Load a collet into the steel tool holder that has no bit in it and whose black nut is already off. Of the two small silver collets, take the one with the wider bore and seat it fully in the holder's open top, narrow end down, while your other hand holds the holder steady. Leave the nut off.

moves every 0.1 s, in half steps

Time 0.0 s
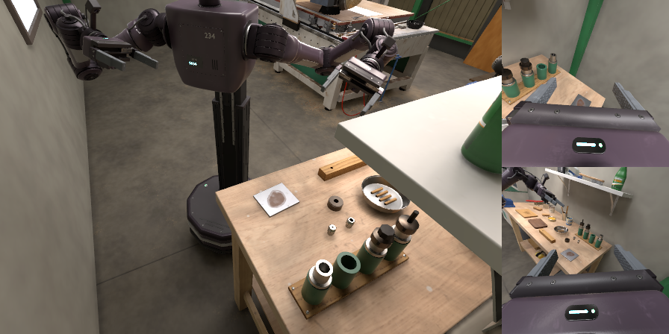C543 R432566417588522458466469411110e346599498 L562581406438533429422474556110e580597516

R499498504 L500498503500500500496
L500508497501496499500
L503522489504490496489
L508542476509484495500
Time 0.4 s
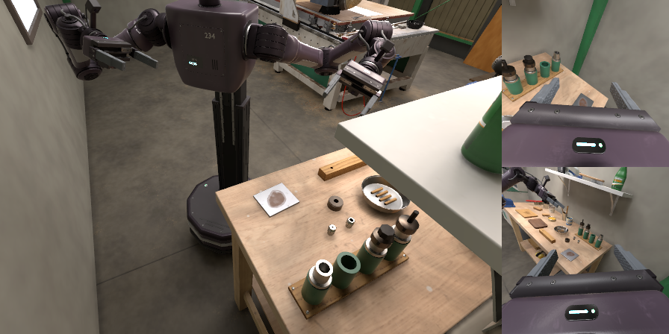C543 R432566417588522458466469411110e346599498 L563585403442536426418474551099e579597517

R499500501 L513560465511476492492
L516570459514470489500e499508496
L518574458514468489492
L518576458514468489500
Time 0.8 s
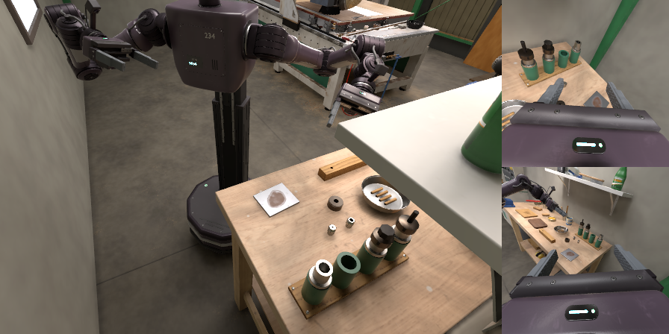C543 R432566417588522458466470411110e346599498 L567601394462548421408476530083e579598516

L518576458516468488492
L518574458516468488500e516494476
L516576459516468488493e518496469
L518576461514468489500e520490464
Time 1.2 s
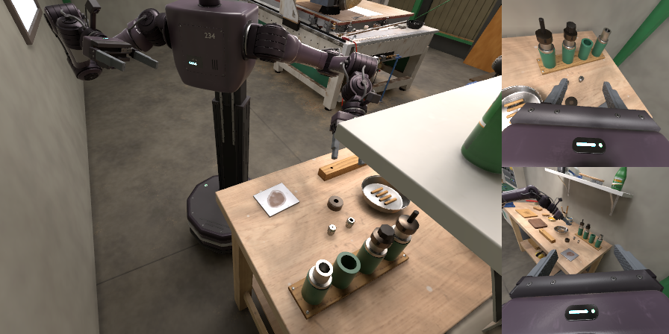C543 R432566417588522458466470411110e346599498 L570616385483558421402482508068e582597512

L519576459514468489492e525488454
L518576461516468488500e528484440
L518574461516468488493e528480428
L518570464514470489500e525476423
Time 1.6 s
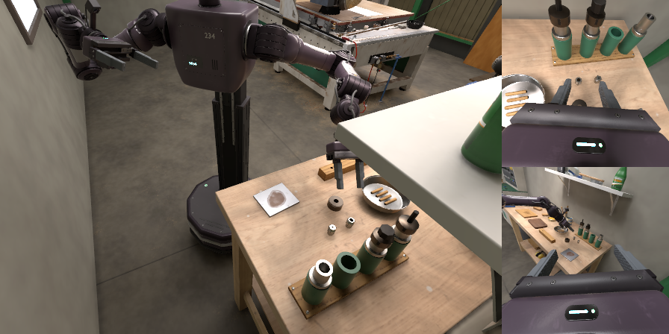C543 R432566417588522458466469411110e346599498 L574633376506568427402490483053e588593500

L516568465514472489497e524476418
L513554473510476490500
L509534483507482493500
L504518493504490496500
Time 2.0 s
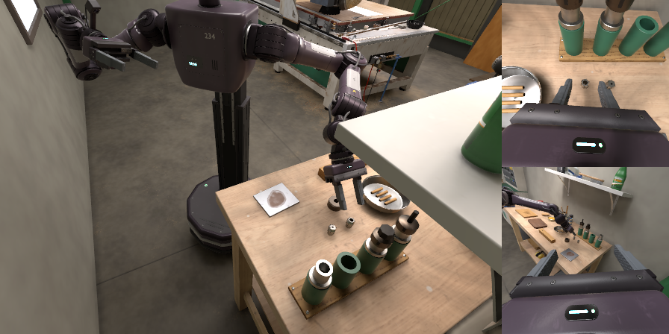C543 R432566417588522458466469411110e346599498 L577646369524573436407500464050e592589485

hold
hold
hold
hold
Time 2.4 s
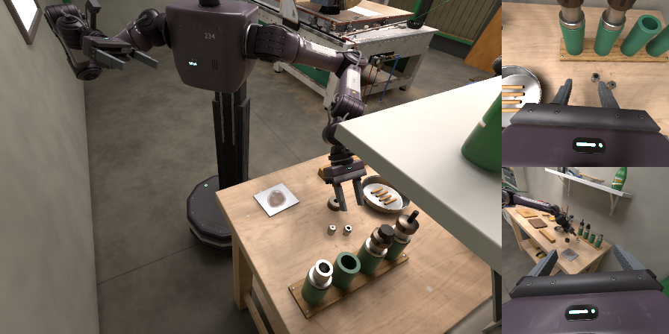C543 R432566417588522458466469411110e345599498 L578647369525573436407500464050e592588483

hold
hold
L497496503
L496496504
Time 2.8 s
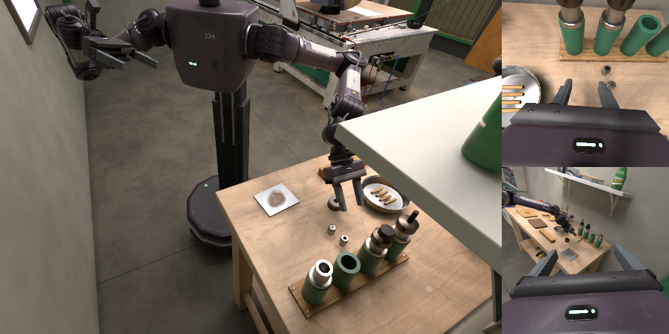C543 R432566417588522458466470411110e346599498 L577647369525573436407500464050e592588483

hold
hold
L499498501
L493498490500496500500
L485500476500492500500e505464442
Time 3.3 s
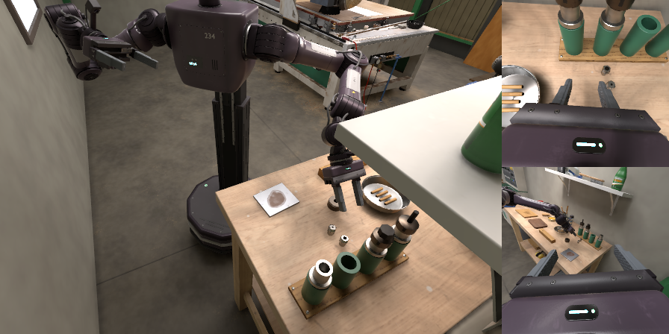C543 R432566417588522458466469411110e346599498 L577646368526573437407500462050e592587481

L477502461500488500500e504440412
L473504454500486500500e491434395
L470504451500484500500e482446392
L471506456500486500500e472456399
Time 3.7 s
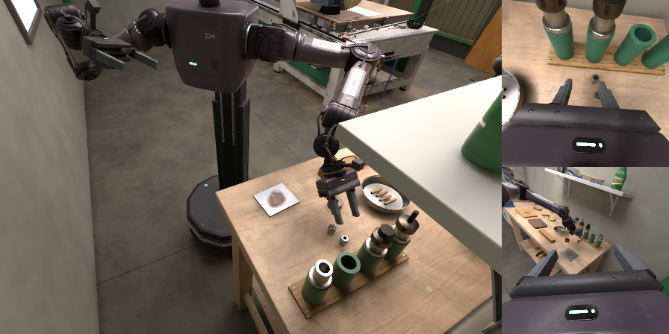C543 R432566417588522458466470411110e346599498 L571648357532573440412500453050e591575461

L481514466500490500500e472470422
L492522474500494500500e476482446
L500524483500496500500e482494464
L504524490e489502477
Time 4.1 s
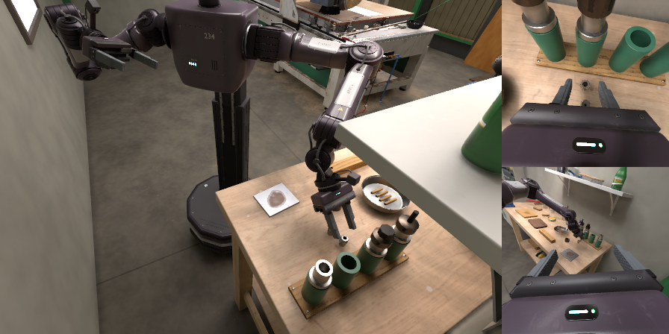C543 R432566417588522458466469411110e345599498 L569653351535573442415500448050e586571448

L504522493
L503518494
L501508499
hold
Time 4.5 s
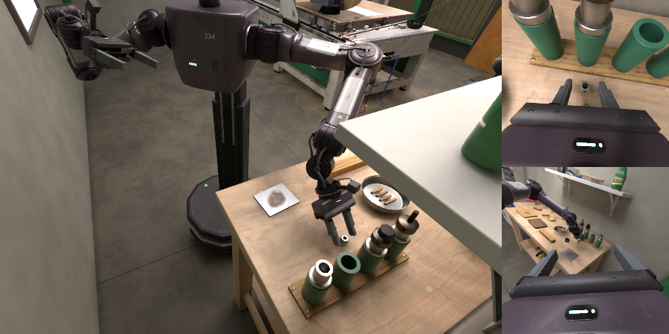C543 R432566417588522458466469411110e345599498 L570657349535573442415500448050e585571446

L500496503
L499496501499500499460
L499498501499500499460
L500498503500500500460
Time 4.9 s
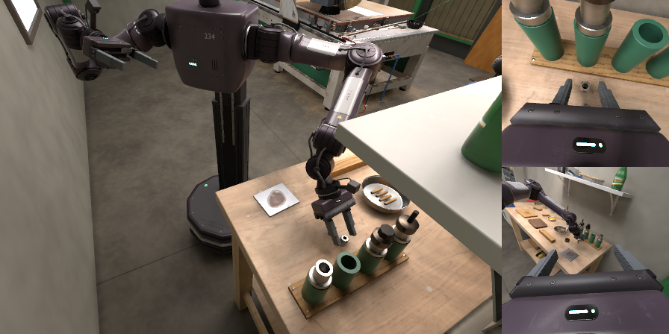C543 R432566417588522458466469411110e345599498 L570657349536573442415500448050e585571446

L500498503
L500498503500500500464
hold
hold
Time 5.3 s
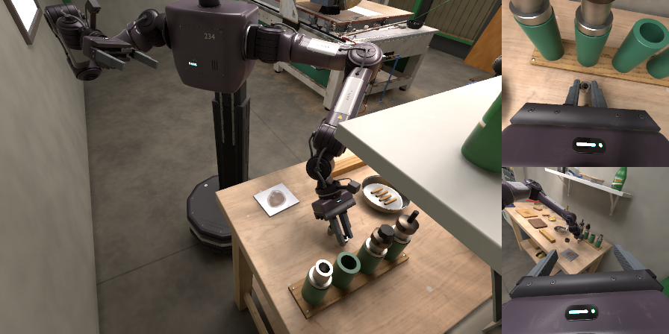C543 R432566417588522458466469411110e345599498 L570657349536573442415500448020e585571446

hold
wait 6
R510510502503504500497 L499478504
R521524496507510502500 L496460504500502500500
R533536494510514504491 L483446505499508501500
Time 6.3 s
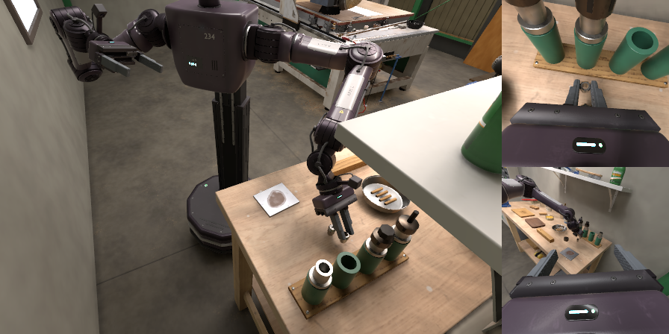C543 R435569416586524455462472412110e346600498 L569652349535573441414500449020e586571448

R538546491513516504484 L464444509500514500500
R545554490515520505500 L439464512500522500500
R548558487515522505492 L419490514500530500500
R550560485517522506500 L412504515500534500500
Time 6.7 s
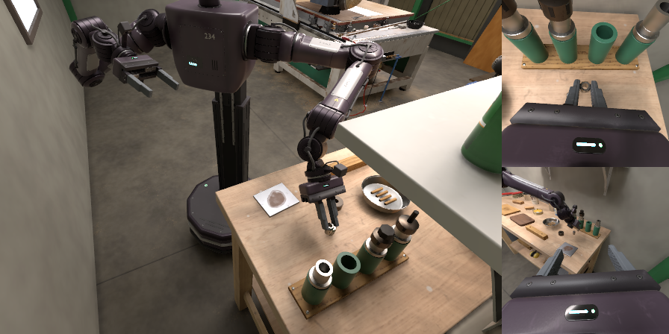C543 R446582412578533446450481416087e349603492 L555646352523573436406500466020e588571451

R551562487517522506492 L412504515500534500500
R553562488517522506500 L412504518500534500500
R553562488517524506493 L412504518499534501500
R551560487517524506500 L412504518499534501500
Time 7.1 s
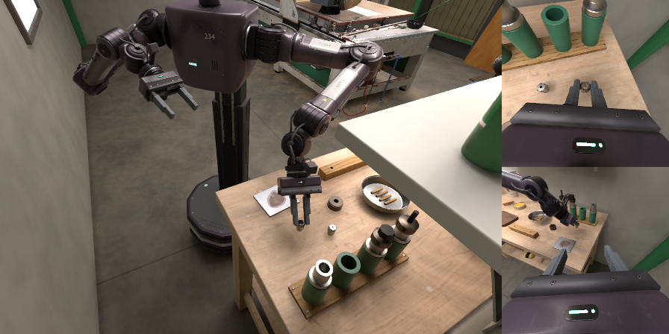C543 R458596409566544439436490424072e356606482 L536648355506573432400500491021e587571451

R550560488517522506493 L411504520500534500500
R550560488517522506500 L411504520500534500500
R550562488517522506493 L411504520500534500500e484494471
R550560488517522506500 L415504518500534500500e484490469
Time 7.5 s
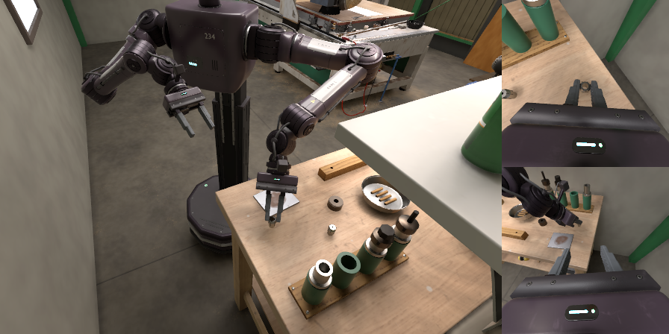C543 R470610405553555436425496434058e368608469 L516649359488573433402500517020e585571446

R548558490517522506495 L420506518499532501500
R544552491514520506500e566510462 L443520516500522500500
R538544494513516504497 L467530509500512500500
R528534498508512503500 L486530505500506500500
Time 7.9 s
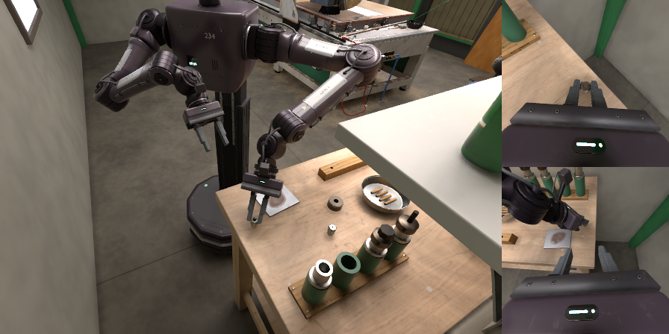C543 R480621403542564435416499445050e382609461 L506654361479573435405500532020e582570441

R518522499506510503500 L494524506
R507510502 L499510504
hold
R499498504
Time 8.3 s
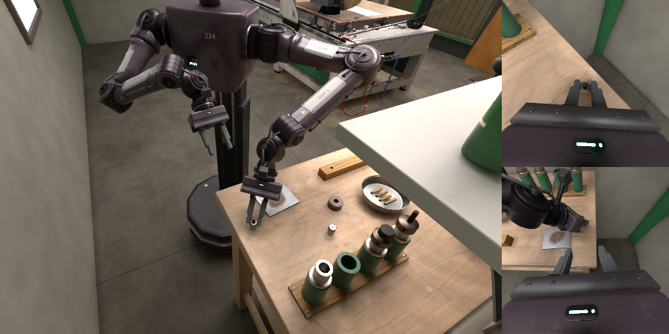C543 R481624402539566435415500448050e386609459 L506657361478573436405500532020e581571439

hold
L499498501499500501522
hold
L500498503500500500500
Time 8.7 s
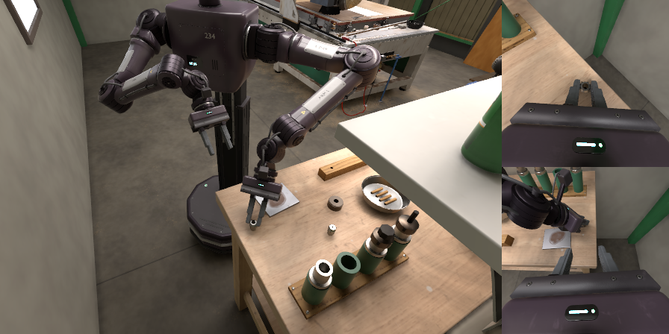C543 R482624402539566435415500448050e386609459 L506657361478573435405500532021e581571440

hold
hold
hold
R500500500 L500496503
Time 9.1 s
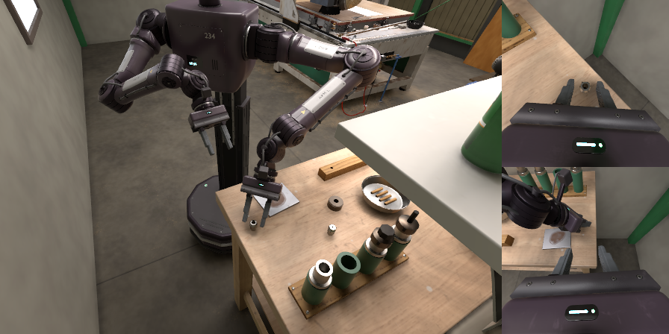C543 R482624402539565435415500448050e386609459 L506657361478573435405500532042e581571440

R504506490 L501478501
R513512479 L503458497500500500503
R522520465 L519444482497498500500
R529528455 L537438461494494500509
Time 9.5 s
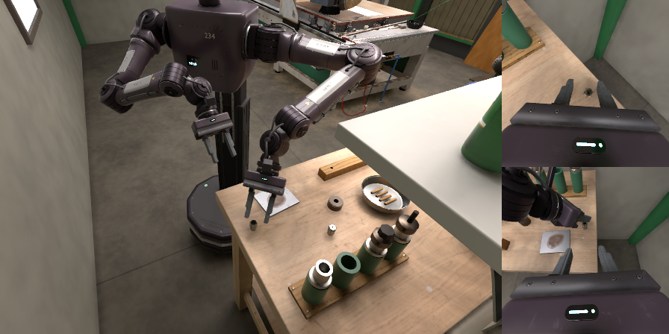C543 R484627397539566435415500448050e388609458 L507649359478572434405500531045e583570443

R535532447 L555442444493492501500
R536534443 L563448436491492503505
R536536440 L566452433491490503500
R536536440 L566452433490490501505
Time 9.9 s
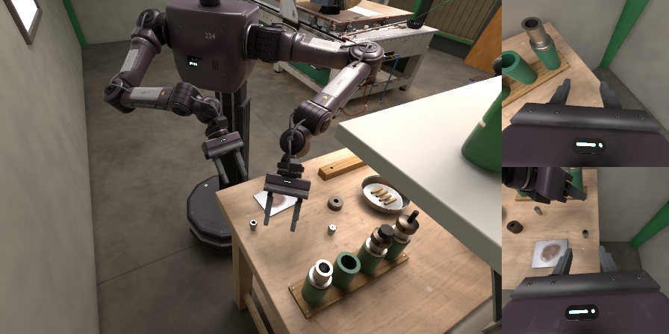C543 R494636382539566435415499448050e393607454 L523637343482568428403500524061e586570447

R535534441 L565452435490490501500
R535532444 L565450435490490501505
R533530448 L563454439491492503500
R529526455 L558458444491492503500
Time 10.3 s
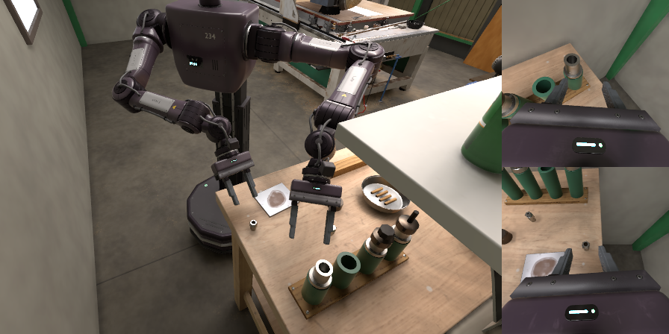C543 R501643369539566435415499448050e403603451 L538627328486563423402500518067e585569447

R520520466 L542466460493494501500
R513512479 L524476476494496500500
R506504492 L510486490
hold
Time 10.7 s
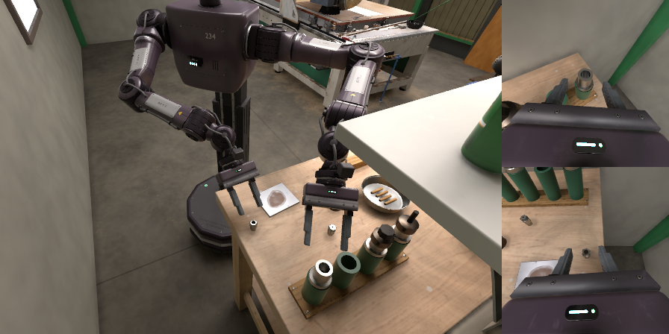C543 R504646365539565435415499448050e409602449 L543623323488560421401500515067e585569445

R499498504501500499500
L500498503
hold
hold
hold
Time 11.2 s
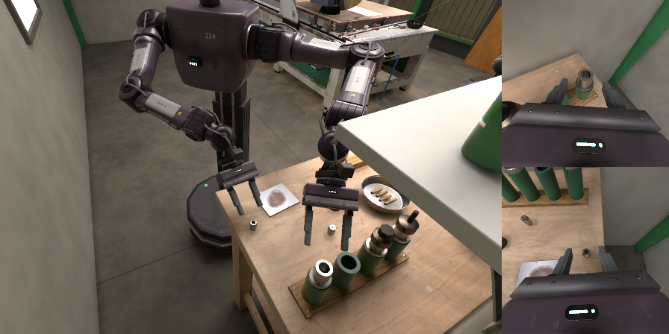C543 R504646365539566436415500448050e409602450 L543623323488560421401500515067e585569445

R499496504
R498496507
hold
hold
hold
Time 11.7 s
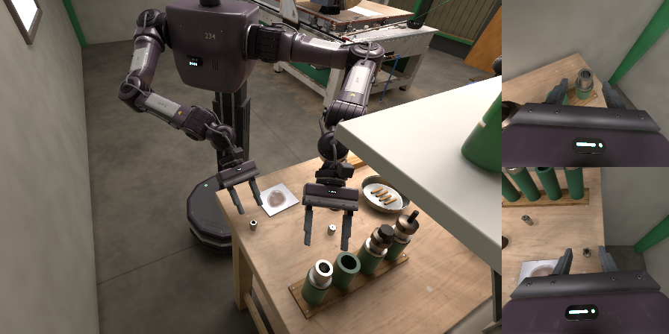C543 R504646365539566436415500448050e409602450 L543623323488560421401500515067e585569445

R501512496 L496512490
R504526490 L495526477e478492466
R507536487 L492534469e474490459
R507536487 L494530467
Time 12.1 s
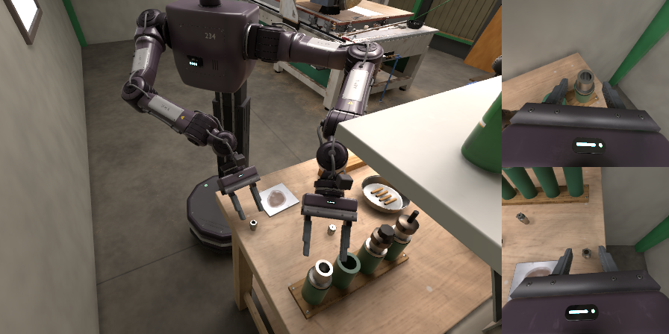C543 R505650363539566436415500448050e412603450 L542627319488560421401500515067e582568440

R507530490 L495528477
R503520494 L495518486
R500508500 L496508496
R500500503 L499500501
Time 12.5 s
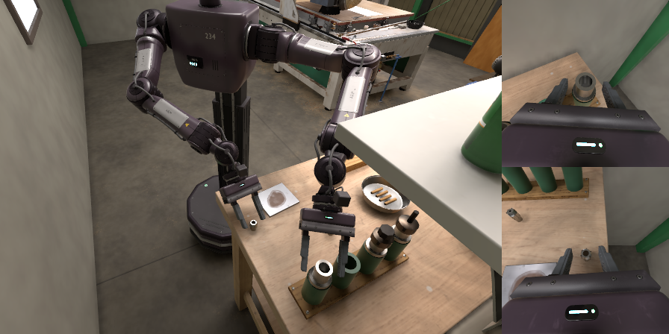C543 R507656361539566436415500448050e415603450 L541633314488560421401500515067e578568436

hold
R499498504500500500460 L500496503500500500460
R497498503500500500460 L500498503500500500460
R499498501500500500460 L497498503500500500460
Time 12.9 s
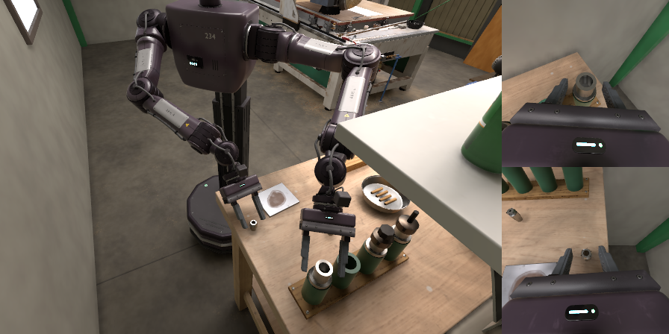C543 R507657361539566436415500448050e415603450 L541633314488560421401500515067e578568436

hold
R499496504 L499496504500500500460
R499496504500500500467 L499496504500500500471
hold
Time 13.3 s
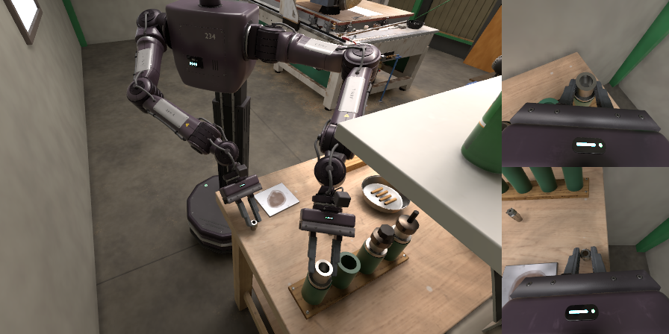C543 R507657361539566436415500448020e415603450 L541633314488560421401500515035e578568436

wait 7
L499494504
hold
hold
L499476504
L499454504
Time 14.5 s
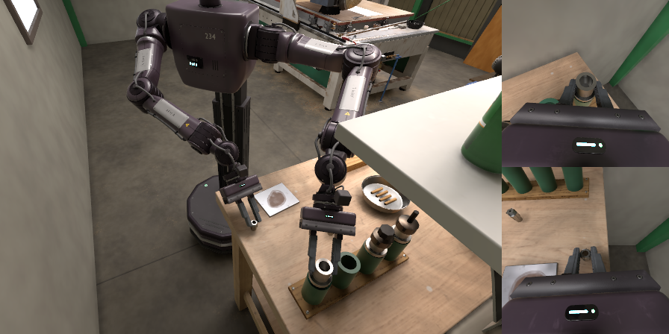C543 R507657361539566436415500448020e415603450 L541631314488561421401500515035e579568436

L497428503
L497416506
L494410508
R496494504 L491418517499504499500
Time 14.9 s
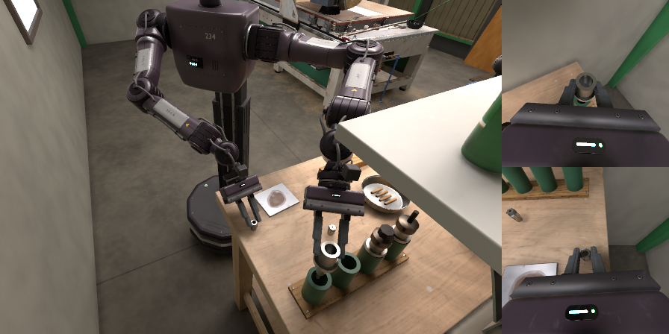C543 R507656361539566436415500448020e415603450 L540614315488561421401500516035e580565438

R493478507 L478452543499516499500
R489458508 L462490573499528501500
R487432515499494501500e477488494 L455516588499534501500
R487412521500486500500e472482491 L450524592499536501500
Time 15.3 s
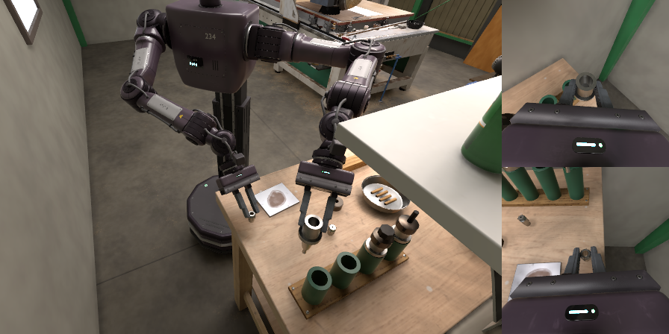C543 R505645363541566437416500445020e411602449 L533613330471560426407500536035e586568448

R491406522500476500500e478472488 L449530594500536500500
R500406523500468500500 L450530592500536500500
R504410524500466500500 L452530591499536501500
R505412526500464500500 L453532592499534501500e510524545
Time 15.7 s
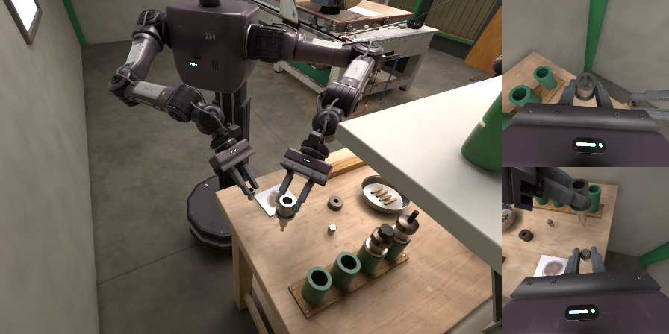C543 R505626367555566448431499428020e405595447 L522621350453560436419500559035e591573460

R508412526501462499500 L456528590500532500500
R515418521501464499500 L459522581500530500500
R532440505500474500500 L469520563500524500500
R551466490500482500500 L481512541499516501500
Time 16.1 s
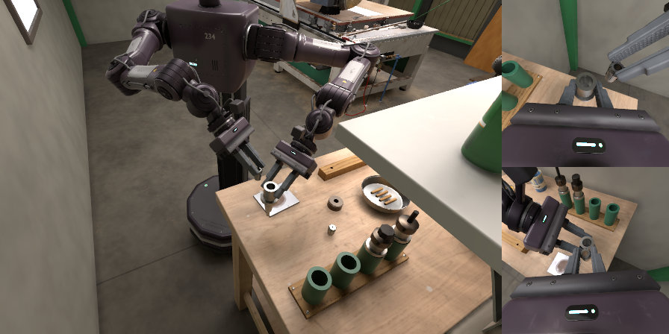C543 R510611369565566462450500414020e408584444 L515626365441560446433500574035e592576468

R550488483500490500500 L491504520
R536500485
R513500493
hold
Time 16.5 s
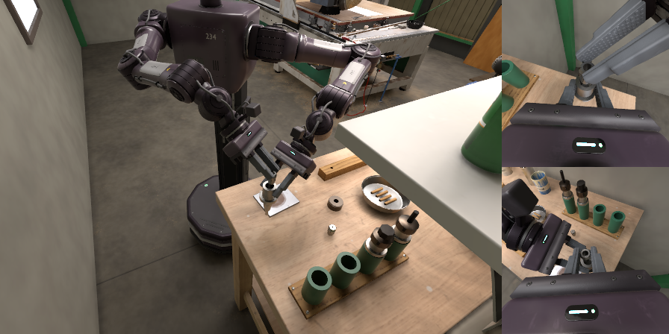C543 R517611366566566464452500412020e418578443 L514627366440560447434500575035e593576469

R494496506
hold
L501496504
hold
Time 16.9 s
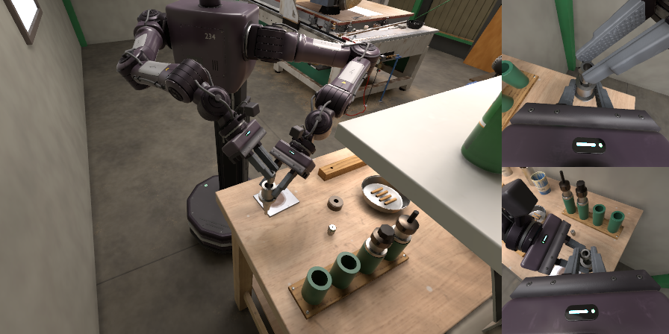C543 R517611366566566464452500412020e418579443 L514627366440560447434500575035e593576469

R500498506
R500498506
hold
hold
R496506504
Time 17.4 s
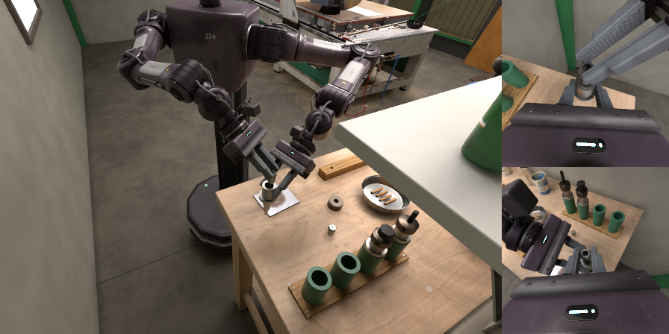C543 R517611366566566464452500412020e418579443 L514627366440560447434500575035e593576469

R496514504
R496516504
R496516504
R496514504
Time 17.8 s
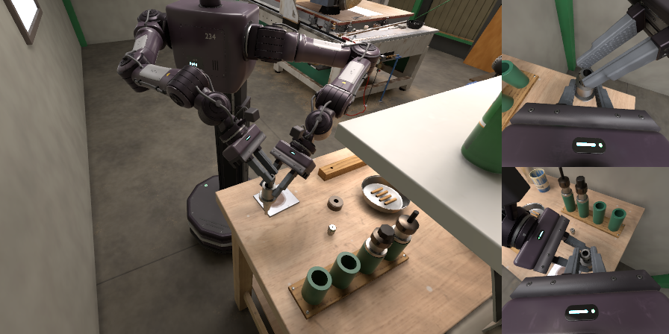C543 R517614366566566464452500412020e418581443 L514627366440560447434500575035e593576469

R499514504
R499514504
R499512504
R499506504
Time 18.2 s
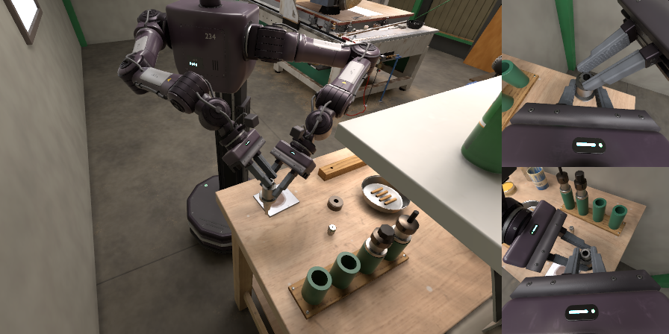C543 R517618366566566464452500412020e417582443 L514627366440560447434500575035e593576469

hold
hold
R500498506500500500510
R500498506500500500507
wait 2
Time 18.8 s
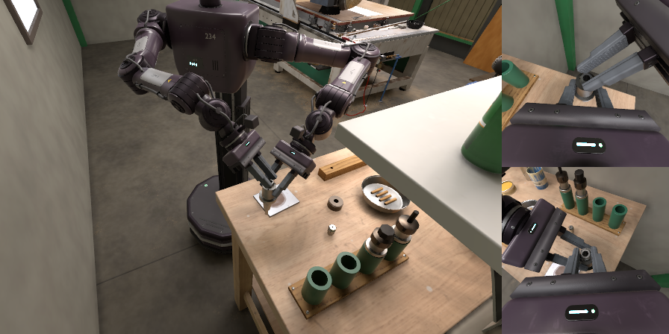C543 R517618366566566464452500412028e417583443 L514627366440560447434500575035e593576469

hold
hold
hold
R496490504
R496482504500500500478
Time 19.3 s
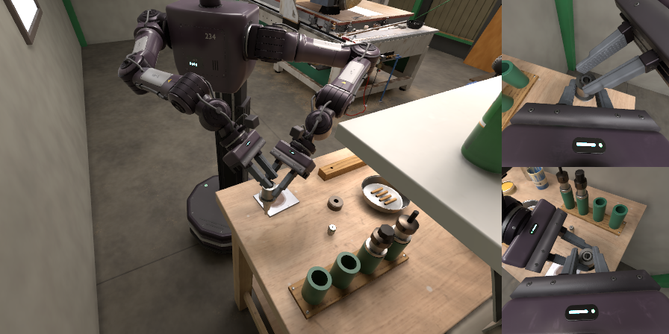C543 R517618366566566464452500412027e417582443 L514627366440560447434500575035e593576469

R499484504
hold
hold
hold
R497504506
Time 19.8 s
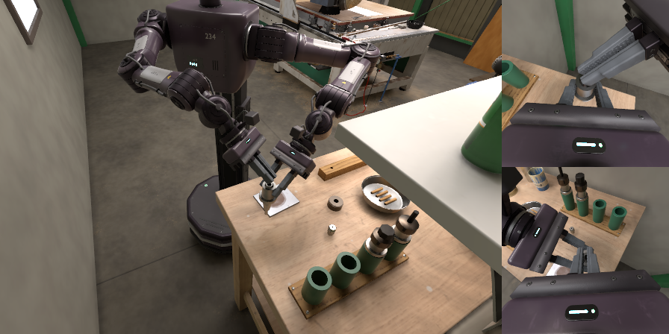C543 R517616366566566464452500412006e418581443 L514627366440560447434500575035e593576469

R497508506
R497508503
R497506503
hold
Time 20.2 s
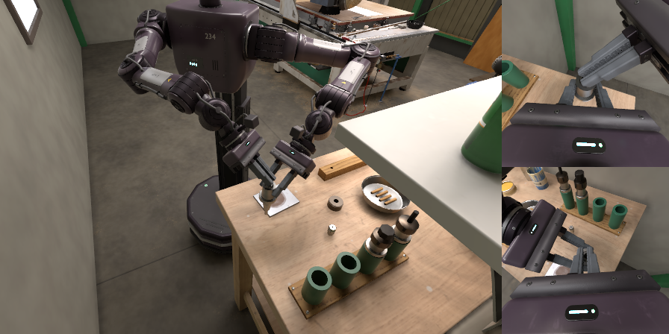C543 R517618366566566464452500412006e418582443 L514627366440560447434500575035e593576469

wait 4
R496498504
hold
hold
hold
R497500506
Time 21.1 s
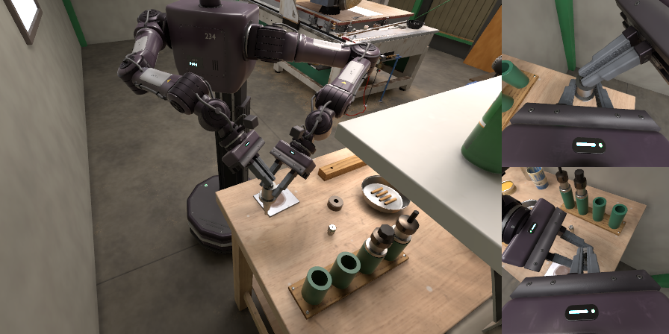C543 R516618366566566464452500412006e417582443 L514627366440560447434500575035e593576469

hold
R499502504
R499504504
hold
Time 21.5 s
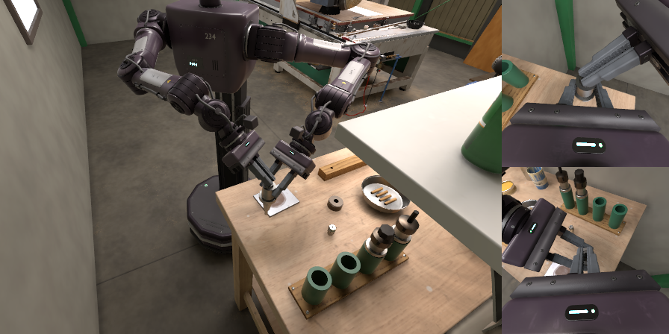C543 R516619366566566464452500412006e417583443 L514627366440560447434500575035e593576469

hold
hold
R491486508
R483472514500500500514 L500490500
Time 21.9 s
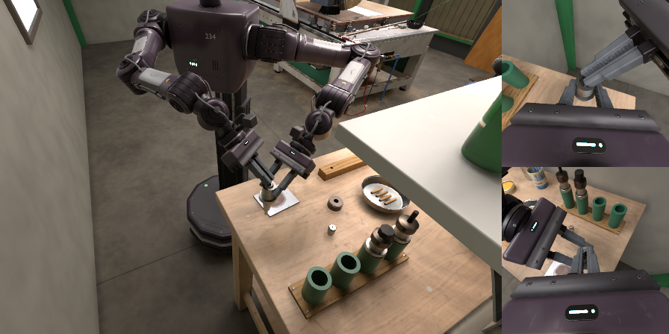C543 R516618366566566464452500412006e416583443 L514627366440560447434500575035e593576469

R464460523 L507488487500494500500
R443460533500500500533e449510502 L516482468500486500500
R430464540 L526474447500478500500
R426468544500500500540 L535468427499470501500
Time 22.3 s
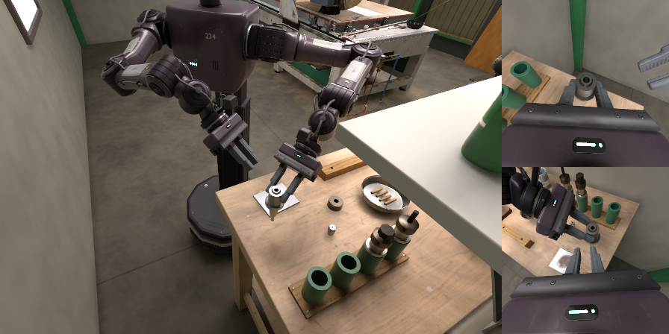C543 R503609373566566464452500412024e404585444 L519623356447560440425500566035e592575465

R427470543500498500537 L543464417499466501500
R437474538500498500528 L545462415499466499500
R454482530 L547460413499466499500
R470488521 L545460415499464501500
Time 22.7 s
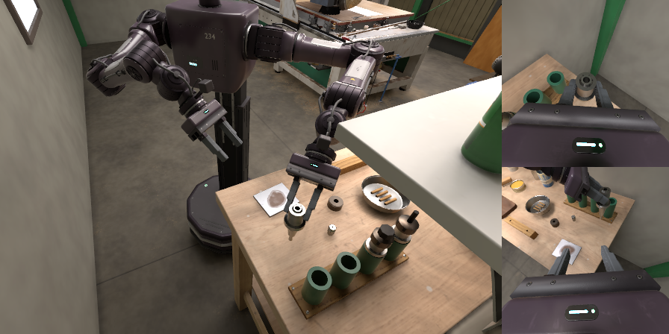C543 R491605380566565464452500412060e391587447 L529615336465560428410500544035e589571454

R486492511 L547460416499464501500
L545464417500466500500
R499498504 L544476422499468499500
L537494434499470499500e463474444
